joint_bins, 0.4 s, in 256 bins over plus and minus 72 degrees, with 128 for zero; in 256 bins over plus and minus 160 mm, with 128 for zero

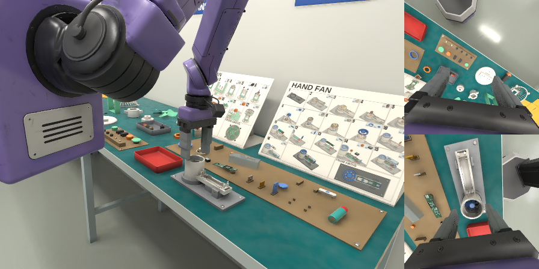R joints 153 27 13 132 114 45 148, 380 -228 87, 0 0 -100, -92 38 0, 61. L joints 151 40 39 89 -13 -109 63, 510 280 329, 0 0 -100, 0 100 0, 94. Torso joints 697. Base. Camera -196 -498 342, 87 38 -31, 42 -90 6

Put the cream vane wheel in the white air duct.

114 123 140 104 135 140 110 165 127 128 128 127 128 128 128 255 128 128 128 128
